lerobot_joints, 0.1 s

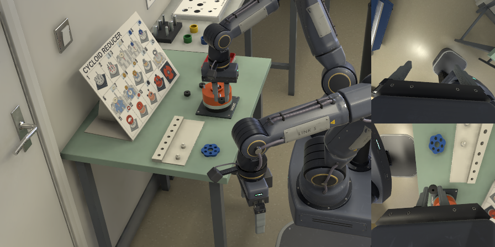R joints -5 28 32 97 -32 74 -47, 418 -67 134, 0 0 -100, 100 9 0, 23. L joints 7 -21 -27 104 -26 84 -4, 202 461 200, 0 0 -100, 47 -88 0, 110. Torso joints 404. Base. Camera -10 1367 1186, 29 -74 -61, -95 -30 -9
{"right_j1.pos": -4.8, "right_j2.pos": 27.7, "right_j3.pos": 31.8, "right_j4.pos": 96.9, "right_j5.pos": -31.5, "right_j6.pos": 74.3, "right_j7.pos": -47.4, "right_grip.pos": 21, "left_j1.pos": 6.5, "left_j2.pos": -21.4, "left_j3.pos": -26.5, "left_j4.pos": 104.4, "left_j5.pos": -26.1, "left_j6.pos": 84.0, "left_j7.pos": -3.8, "left_grip.pos": 100, "t1.pos": 404.4, "forward.pos": 0.0, "left.pos": 0.0, "turn_left.pos": 0.0}

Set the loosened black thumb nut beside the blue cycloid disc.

{"right_j1.pos": -7.4, "right_j2.pos": 27.9, "right_j3.pos": 29.9, "right_j4.pos": 96.8, "right_j5.pos": -30.7, "right_j6.pos": 73.9, "right_j7.pos": -37.3, "right_grip.pos": 11, "left_j1.pos": 6.5, "left_j2.pos": -21.4, "left_j3.pos": -26.5, "left_j4.pos": 104.4, "left_j5.pos": -26.1, "left_j6.pos": 84.0, "left_j7.pos": -3.9, "left_grip.pos": 100, "t1.pos": 404.4, "forward.pos": 0.1, "left.pos": 0.0, "turn_left.pos": 0.0}
